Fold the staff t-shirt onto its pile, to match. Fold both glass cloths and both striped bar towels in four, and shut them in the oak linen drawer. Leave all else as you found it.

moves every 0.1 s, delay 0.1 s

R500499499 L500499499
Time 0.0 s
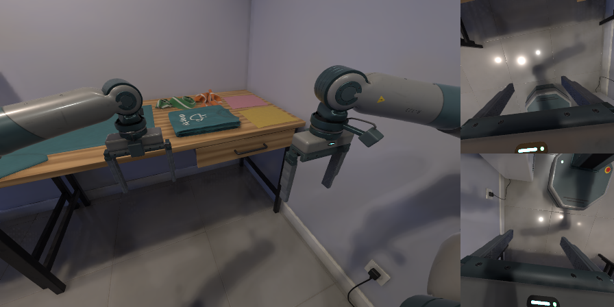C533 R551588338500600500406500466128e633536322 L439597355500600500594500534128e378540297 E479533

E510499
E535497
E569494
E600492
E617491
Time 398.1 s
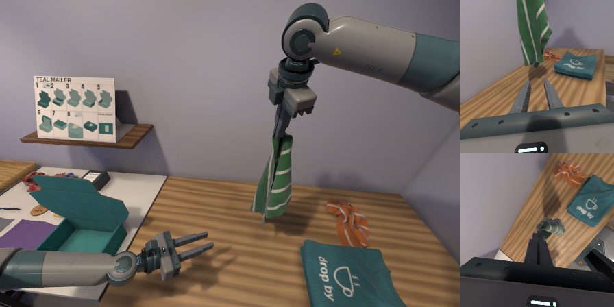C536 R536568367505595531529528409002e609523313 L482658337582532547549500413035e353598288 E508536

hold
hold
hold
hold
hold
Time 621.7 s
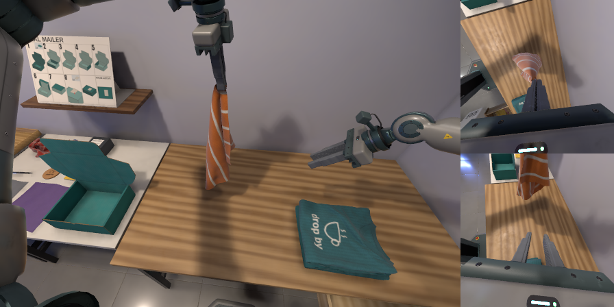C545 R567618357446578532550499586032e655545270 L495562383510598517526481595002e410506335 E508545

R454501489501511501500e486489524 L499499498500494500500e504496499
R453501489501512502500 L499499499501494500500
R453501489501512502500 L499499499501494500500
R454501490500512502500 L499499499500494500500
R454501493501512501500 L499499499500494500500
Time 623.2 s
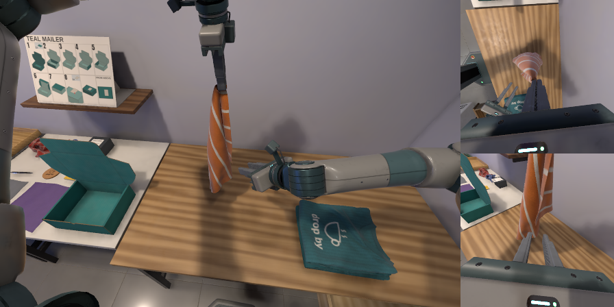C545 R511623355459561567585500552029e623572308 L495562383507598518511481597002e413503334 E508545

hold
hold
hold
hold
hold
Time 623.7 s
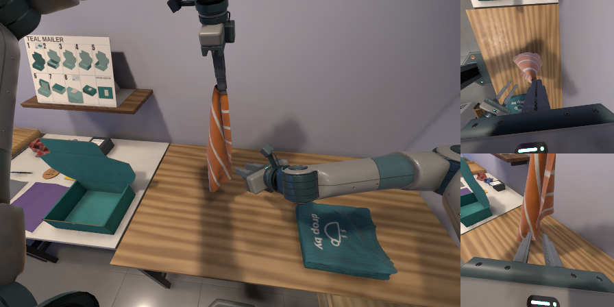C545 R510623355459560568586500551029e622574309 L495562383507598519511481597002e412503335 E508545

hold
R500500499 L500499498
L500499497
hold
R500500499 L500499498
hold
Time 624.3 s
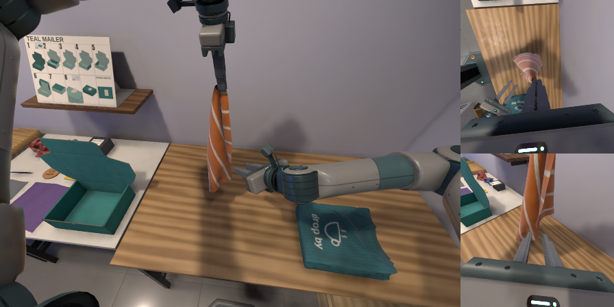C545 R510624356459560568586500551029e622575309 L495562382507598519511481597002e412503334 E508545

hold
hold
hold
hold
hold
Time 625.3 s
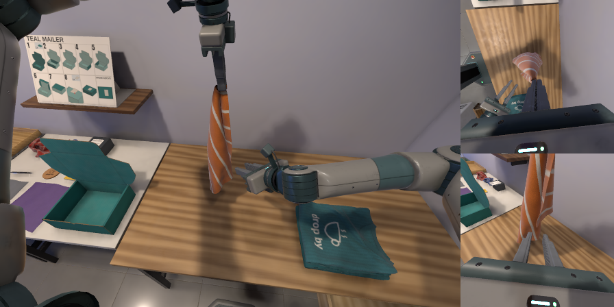C545 R510624356459560568586500551029e622575309 L495562382507598518511481597002e412503335 E508545

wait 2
R499500500500501500500
R497501502500502500497
R494503506500503500500
R491505509500504499500
R490506512499505499500
R489506514499506499500
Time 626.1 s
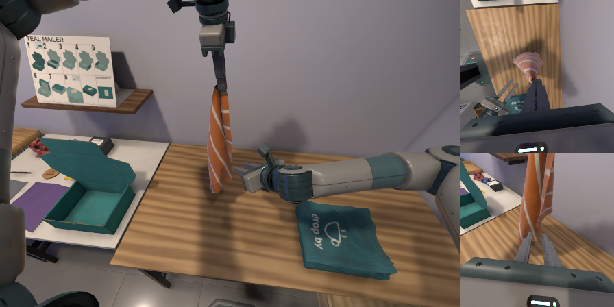C545 R508625358462561570588500548026e617577312 L495562382507598519511481597002e412503335 E508545

R490505515499506500500e481503511
R490505515
R490504516500502500500
R491503516
R492502515
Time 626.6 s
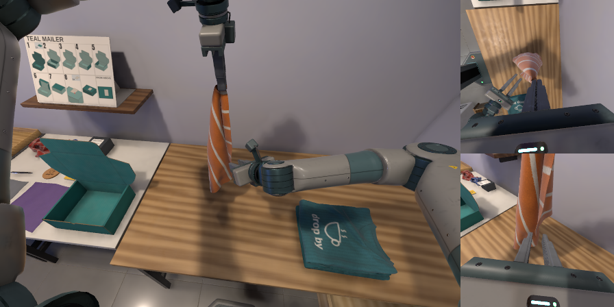C545 R504628366467562571591500542026e610578316 L495562382507598518511481597002e413503334 E508545

R493502514
R495501512
R496500508
hold
R499499500
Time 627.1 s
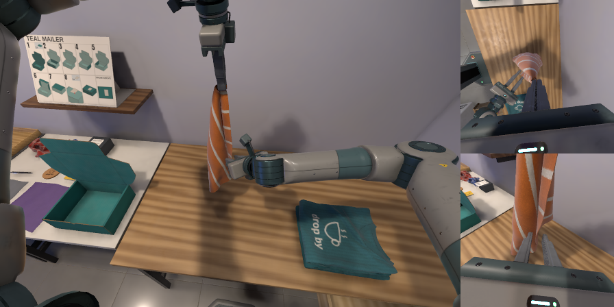C545 R501629372467562571591500542026e608578317 L495562382507598518511481597002e413503334 E508545

hold
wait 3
R500500499500500500492
R500500499500500500486
R499500498
R499500498500500500496e499498501
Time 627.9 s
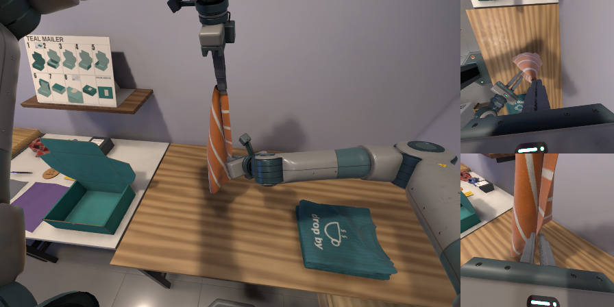C545 R501629372467562571591500542012e607579317 L495562382507598518511481597002e413503334 E508545

R499500498e499498501
R499500498500500500494e499499501
Re500501500
hold
hold
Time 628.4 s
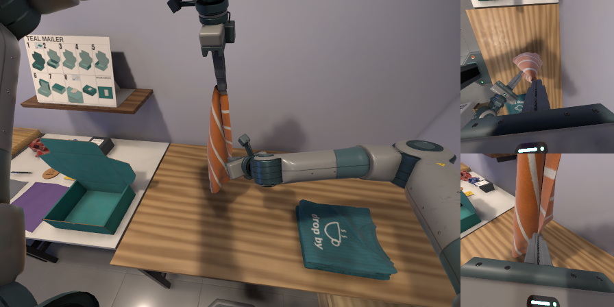C545 R501629371467562571591500542002e607578317 L495562382507598518511481597002e413503334 E508545

hold
hold
hold
hold
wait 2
R500498498500498500500 L499499498500500499500
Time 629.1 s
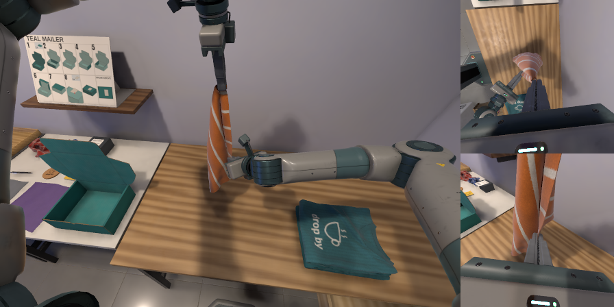C545 R501630372467562571591500542002e607578317 L495562382507598518511481597002e413503334 E508545

R501498498500496499500 L498500498500501497500
R503496497499492499500 L495501497500502495500
R506495495498488498500 L493502496499503493500
R509493494497485498500e523471493 L490504495499503492500
R511492493496484497500 L488505495498504491500
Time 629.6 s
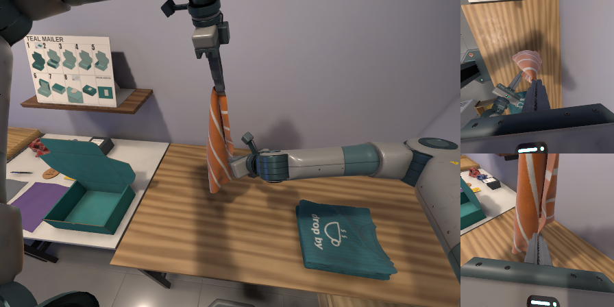C545 R502628370459564565584499554002e613573315 L493563382515597517513481597002e405507334 E508545

R513490492496483497500 L487507494498504491500
R515489491495483496500 L485508494498504491500
R520487490495484495500 L483509494497503490500
R525483489495485494500e519446489 L480511493496502490500e480517498
R529480487495485494500e518440486 L478513492495502489500e466526491
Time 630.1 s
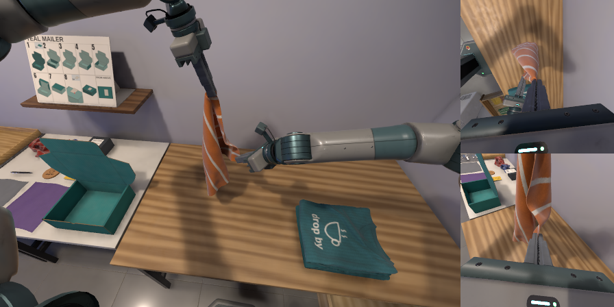C545 R510624367450571549569498573002e623554311 L486567380530595512516483597002e391515331 E508545

R532478485494485493500e515436484 L476515491495502489500
R531477484494485493500 L475517490495501488500
R527475485494485492500 L476517489495501489500
R521475485495486491500 L478518488494501489500
R515474485495487490500 L480518486493501490500
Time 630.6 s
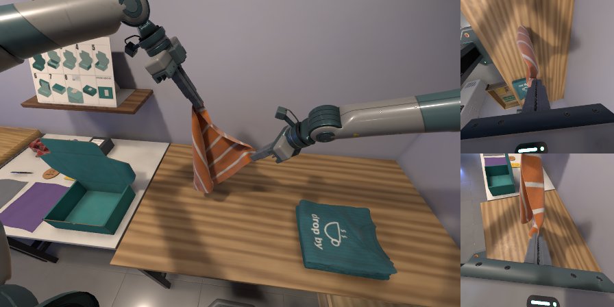C545 R523614361449580532551498586002e629530303 L475575376546589504515488598002e375528325 E508545

R511474483495488488500 L481518483493501490500
R508473482494488487500 L481519480493501491500
R506473481494488487500e485474502 L481519477493501491500
R505474479495488487500 L483519475492500491500
R504479478495489487500 L485518473492500490500
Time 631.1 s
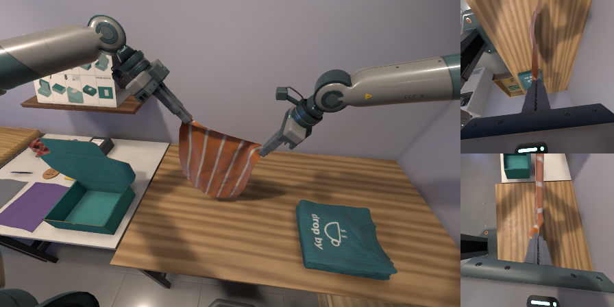C545 R526602354460590517534498594002e625517302 L467584368558581494515496599002e363539317 E508545

R504485477495489487500 L488518472492500491500
R504492476494491488500 L491517471494500493500
R503496474493493488500 L493516469494500495500
R503499471492495489500 L494514467495500496500e485509481
R502500468492496489500 L494514465495500497500
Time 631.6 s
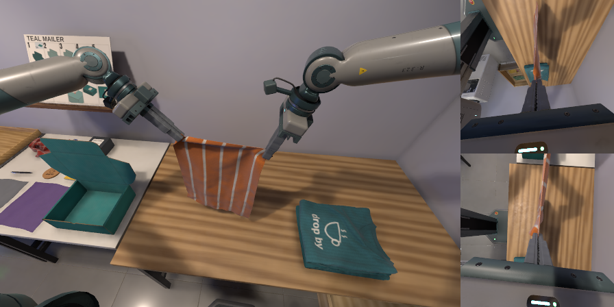C545 R527599343476597503522502598002e617510304 L462592355567573486515505599002e354547307 E508545

R501500466493496489500 L494513463495500497500
R500501463493496489500 L494513461495500498500
R500501463493496489500e476488506 L493511461495500498500
R500502465493496490500e476489506 L494510463496500498500
R500501471494497492500 L495508470497500498500
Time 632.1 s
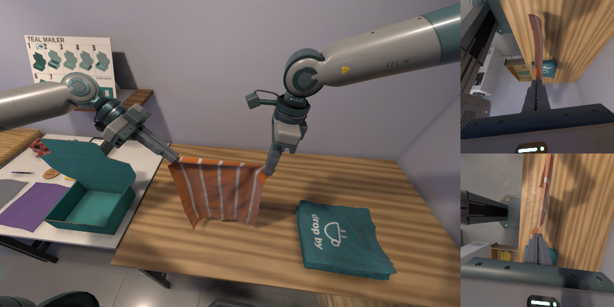C545 R526599329492599492517509598002e607503307 L460598339571568482515511598002e347551296 E508545

R501501478495498494500 L497505479498500499500
R502501487 L498503488
hold
hold
L500499499
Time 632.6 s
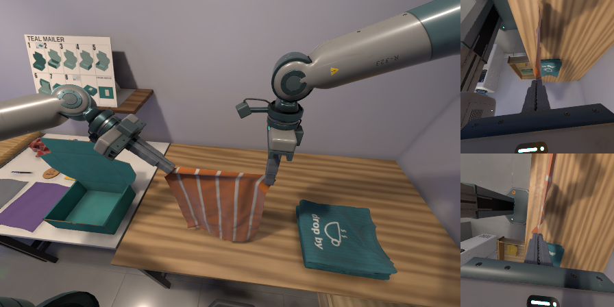C545 R526600323497599487515513598002e604502309 L459599334572567481515512598002e345552293 E508545

hold
hold
hold
R502499499
hold
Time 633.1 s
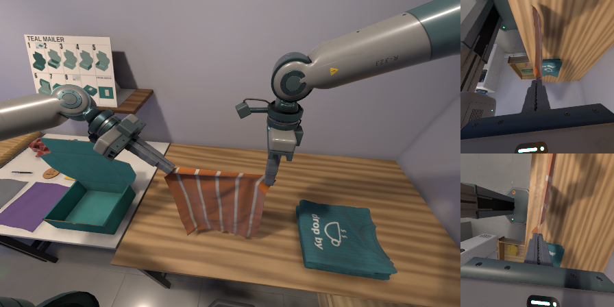C545 R526600323497599487515513598002e604502309 L459599334572567481515512598002e345552292 E508545

hold
hold
hold
hold
hold
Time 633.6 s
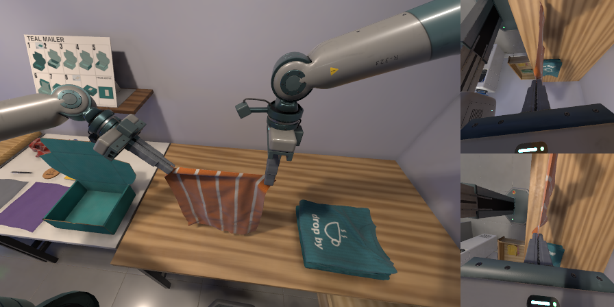C545 R526600323497599487515513598002e604502309 L459599334572567480515512598002e345552292 E508545

hold
hold
hold
hold
hold
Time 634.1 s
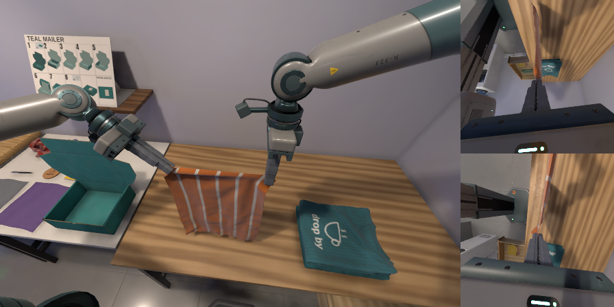C545 R526600323497599487515513598002e604502309 L459599334572567481515512598002e345552292 E508545

hold
hold
hold
hold
hold
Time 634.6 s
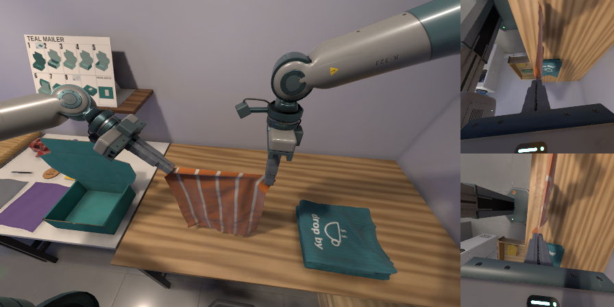C545 R526600323497599487515513598002e604502309 L459599334572567481515512598002e345552292 E508545

hold
hold
hold
hold
hold
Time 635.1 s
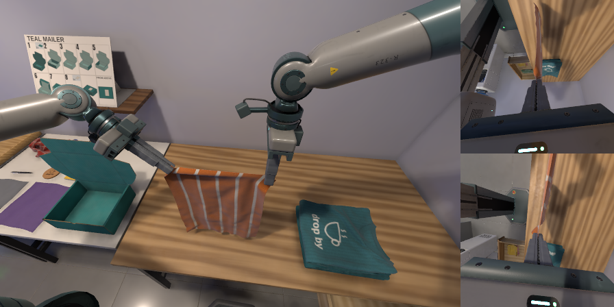C545 R526600323497599487515513598002e604502309 L459599334572567481515512598002e345552292 E508545

hold
hold
hold
hold
hold
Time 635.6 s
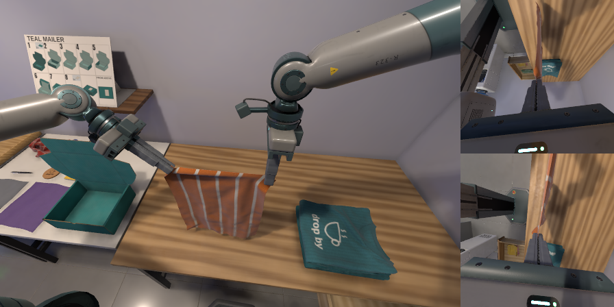C545 R526600323497599487515513598002e604502309 L459599334572567481515512598002e345552292 E508545

hold
hold
hold
hold
hold
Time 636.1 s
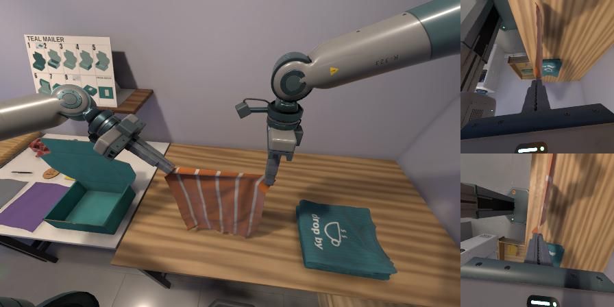C545 R526600323497599487515513598002e604502309 L459599334572567481515512598002e345552292 E508545

hold
hold
hold
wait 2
R502502495 L499502496499500501500
R501506491 L498505491
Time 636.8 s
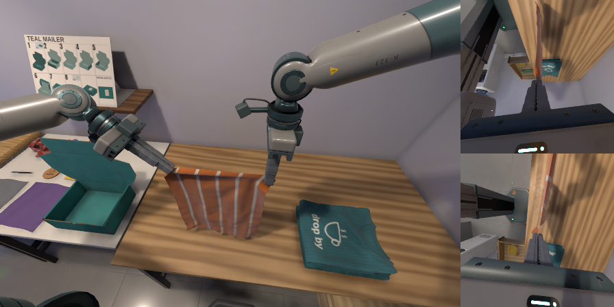C545 R526600323497599487515513598002e604502309 L459599334572567480515512598002e345552292 E508545

R501511486499500500500 L497510486498500501500
R500516484498500500500 L496515484
R500520486497500501500 L496519486498500502500
R501522491497500501500 L497522491497500502500
R503523500497500501500 L499523500
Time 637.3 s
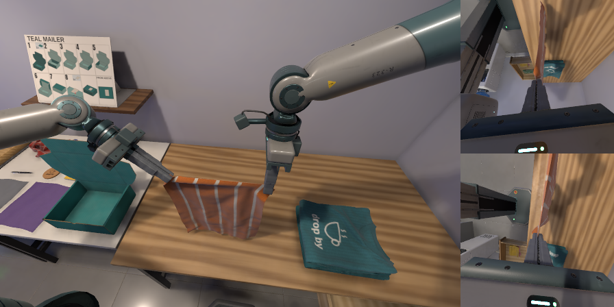C545 R525606318497599485515515598002e603506311 L458605329572566479515515598002e344554290 E508545

R504524509 L501524509497500502500e506502515
R505524516498500500500e498520511 L501524516
R506524520498500500500e498519510 L501524520498500502500
R506521521 L502522521
R505520521 L502521521
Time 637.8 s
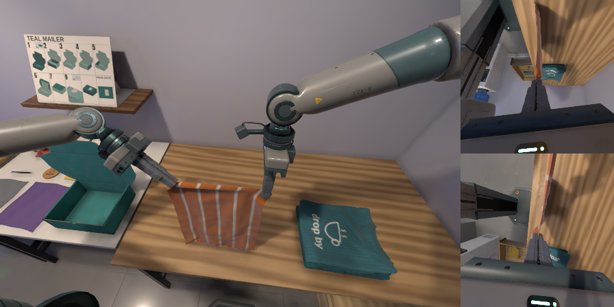C545 R526616323496598481515519597002e602514315 L458615334571566476515519597002e347556296 E508545

R505518522 L502518522
R506517522 L502517523
R507517523 L503517524
R507517524 L503517524
R507517524 L502518524
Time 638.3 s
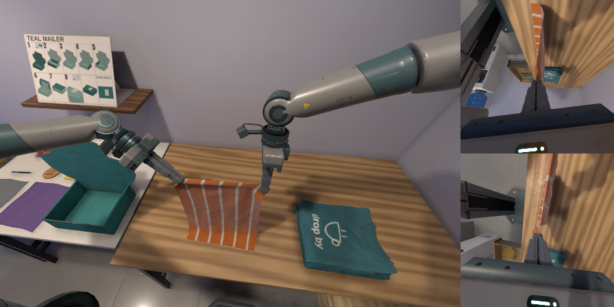C545 R527624333496598481515520597002e601521319 L460624344571566475515520597002e352559304 E508545

R506517523501501500500 L502517523501500501500
R506518522502501500500 L502518522502500501500
R506518522503500500500 L502518521
R506518522504500499500 L502519522503500501500
R506518522e493513506 L502519522
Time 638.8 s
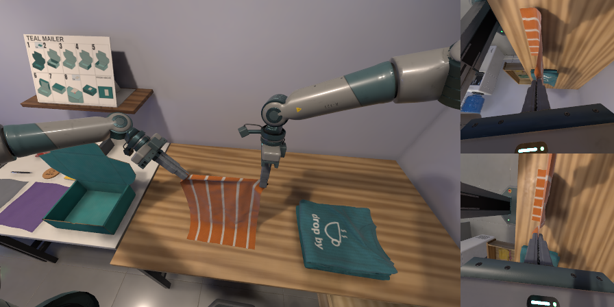C545 R529632344496598482515518597002e600528321 L461632353571566476516518597002e358563310 E508545

R506519522503500499500e493513506 L502519522503500501500
R506519522503500500500e493514506 L502520522503500501500
R506519522504500500500e494516506 L502520522
R507520521e493517506 L502520521503500501500
R507519521504500499500e494516505 L502519521
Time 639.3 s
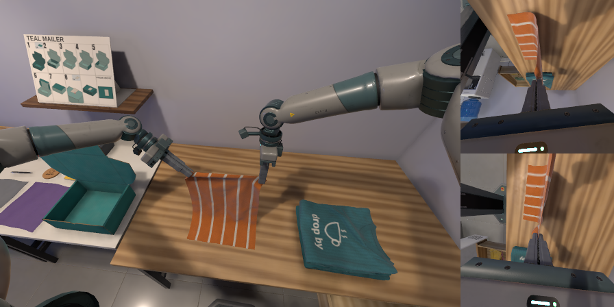C545 R530640353497599486515514598002e596533324 L463641363572566478516515598002e363568316 E508545

R507520521 L502519521503499501500
R506520521504501499500 L501520521
R506520521 L501521521503500501500
R506520521504500500500 L501521521503500502500
R507520521504500500500 L502521520503500502500
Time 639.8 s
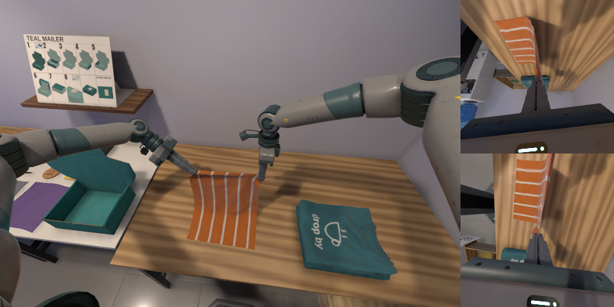C545 R531649363498599490516510598002e593540326 L464650372572566480516512598002e370574321 E508545

R507520521 L502520520503500501500
R507520521503501499500 L501521519
R506521520504500499500 L501521520503499501500
R506521520504500499500 L501521520e521512512
R506520519504500499500 L501520519503500502500e522512512
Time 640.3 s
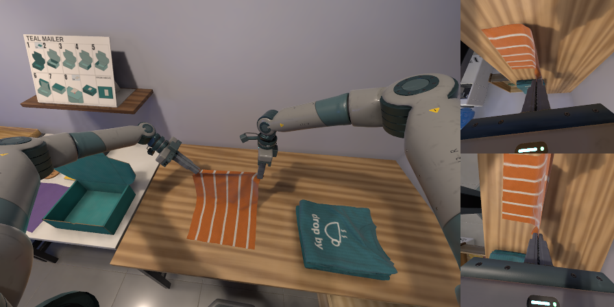C545 R533658372498600494515506599002e590548328 L465659381573566483516509598002e377580325 E508545

R507518517 L501519517e523512512
R506515513503500500500 L501515513502500501500e519510510
R506511509 L500511509
R505506505 L499505505
R504502502
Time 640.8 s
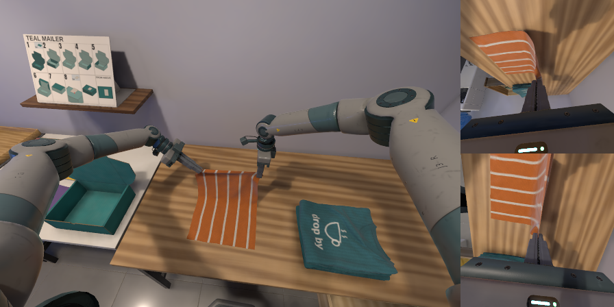C545 R534665378498600497515503599002e587554328 L466666387573566484516506599002e383584328 E508545

hold
L498499500501500502500
hold
hold
hold
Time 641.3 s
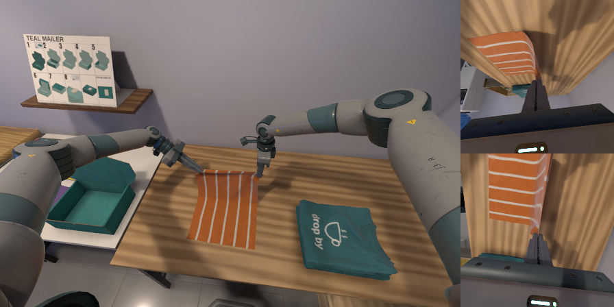C545 R534665379498600497515503599002e587554328 L466667388573567485516506599002e384584328 E508545

hold
R503502497502501499500 L498501497501500501500
R503504494503501499500 L497503494502500501500
R502507489504500499500 L496506489503500501500
R502510484505500499500e507503498 L496509485505500500500
R501513482507500499500e508507498 L495512481506500500500
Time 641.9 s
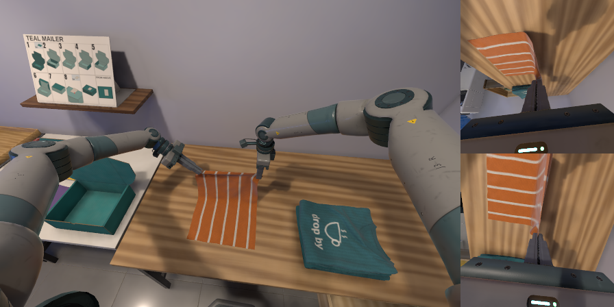C545 R533667377499600500515500599002e588553328 L466668386573567486516503599002e380585326 E508545

R500515480508500499500e510510497 L495513479506500500500
R500515479508500499500e510514497 L495513479506500500500
R500516478508501499500e511515496 L495514479506500500500
R499515478508501499500e508515497 L495515479507500500500
R499515478508500499500e504515498 L494515479507500501500
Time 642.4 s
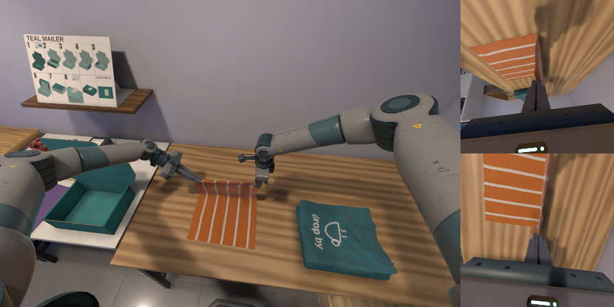C545 R532674368501599511516489598002e593558327 L464675377574567492516494599002e373588319 E508545

R500516478508500499500e506518497 L495515478507500501500
R500516479508500499500e508526495 L495514478507500501500
R501516479508501499500 L496515478507500501500
R500516479508501499500 L495515479507500501500
R500516478508501499500 L495515479507500501500
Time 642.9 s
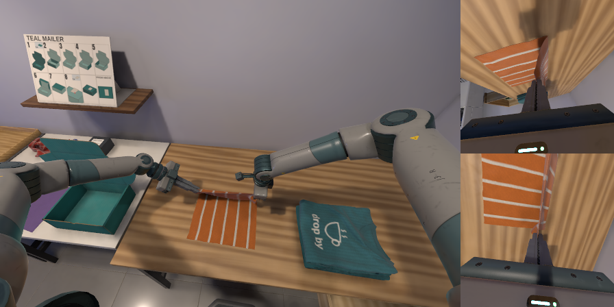C545 R530681360503597523515477596002e595566325 L463681368574567499516484597002e367590312 E508545

R499516478508500499500 L494515479507499501500
R500516478508500499500 L495515479507499501500
R500516479508500499500 L495515479508500501500
R500517478508501499500 L495515479508500501500
R500516478509501499500 L495515479508500501500
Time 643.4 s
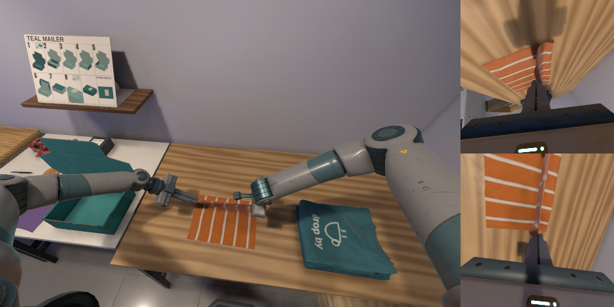C545 R529688351504594534515466593002e595576324 L461688359574567506515474595002e362593305 E508545

R500516478509501498500 L496515479507499500500
R499516478508500498500e492526495 L495514479507499501500
R499516478508500499500e492525495 L495514479507499501500
R499516478507500499500 L495514479506500501500
R500516478507501500500 L496514479506500501500
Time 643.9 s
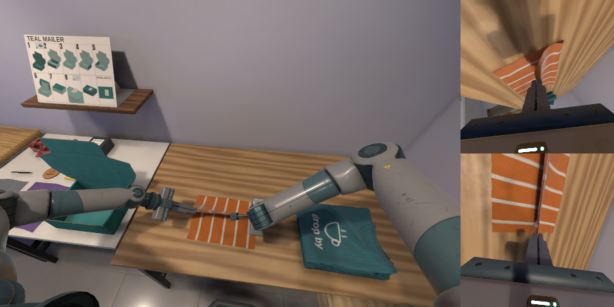C545 R527695342506589545514455588002e592588321 L460695350574565513515465592002e359597297 E508545

R500516478506501499500 L495514480505499501500
R500516478506500499500 L495514479505499501500
R499515478506500499500 L495514479505499501500
R499516477506500499500e488523492 L495513479505499502500
R499516477506501499500e474512501 L495513479505499502500
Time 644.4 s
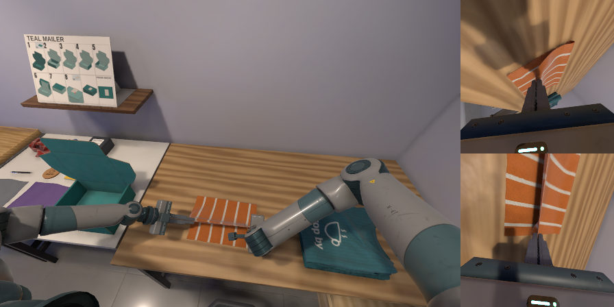C545 R526702333507585552513447584002e588599318 L458701340574564518514458590002e357601290 E508545

R499515478506501499500e460500510 L496512480505499501500
R500514480505500499500e454494513 L496512481505500501500
R501511484503500499500e462495509 L496509485
R502507489502501499500e474498505 L497506490503500501500
R503504494e486500502 L499503495
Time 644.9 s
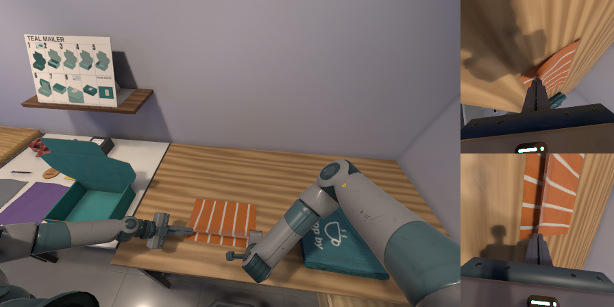C545 R525708325508581558512441580002e573599322 L457706333574564522515453587002e356606282 E508545

R503502496501501500500e494500501
hold
hold
hold
R504500498 L500500499
R506501498 L502501499
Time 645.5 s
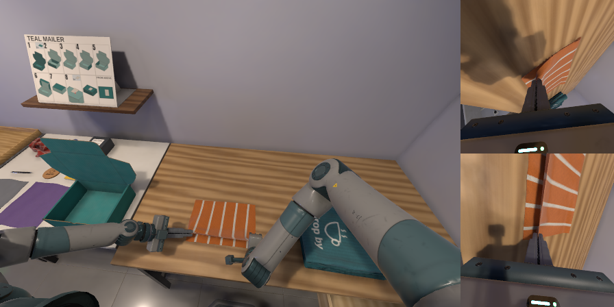C545 R525709324509580559513440579002e570599322 L457707332574564523515452587002e356606282 E508545

R507501498 L504501499
R507501497499501500510 L504501499501499501510
R506501496499501500507 L502500498500499501507
R503501495498500501506 L501500496498500501505
R500501493497499501500e508501499 L501500494497500501500
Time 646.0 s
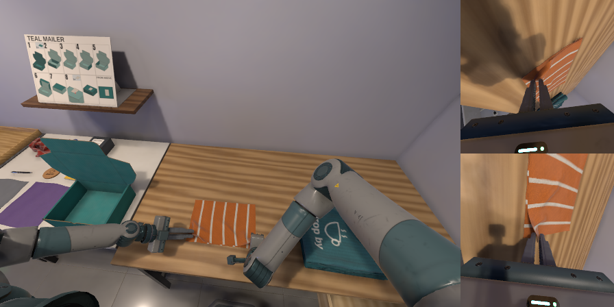C545 R527709324509581558513441580010e572599322 L458708331573564523514452587009e356606283 E508545

R500501491495499501504e512502497 L501500492495500501504
R499501488494500501500e514503496 L501500488494500501500
R499501485493500501500e515503496 L500499486493500501500
R498500483492500502500e515502496 L499499484492500501500
R498498483492500502500e515501497 L498498483492500501500
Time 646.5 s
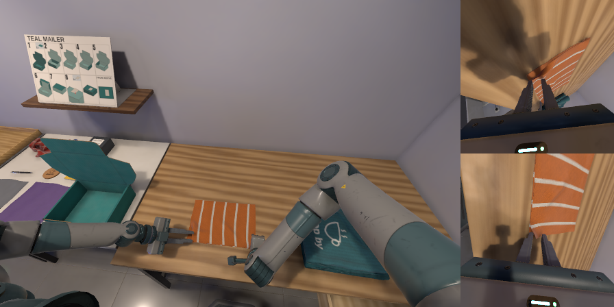C545 R526710319508585551514448584022e578600320 L457708327572567518515460590022e356602288 E508545

R499496484492500502500e516499497 L498495484491500501500
R499494486492500501503e516498498 L499492486492500502503
R500491491493499501500e515495499 L500490492494501503500
R500489497495498500504e514494500 L499489498496502504506
R501487501496497500500e514492500 L500487501497503505500
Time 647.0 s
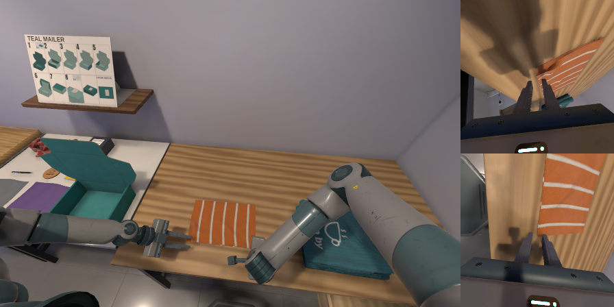C545 R525708314506591541514459590029e585599319 L457706322570570510516471594030e357593297 E508545

R501485503497496500500e514491500 L498486503497503506500
R502484503496496499500e514490501 L498485503497503507500
R502484502496497499505e513491500 L497486504497503507504
R501487502497497499500e511493500 L497487503498502506500
R501489502498498500500e510494499 L497489503498502505500
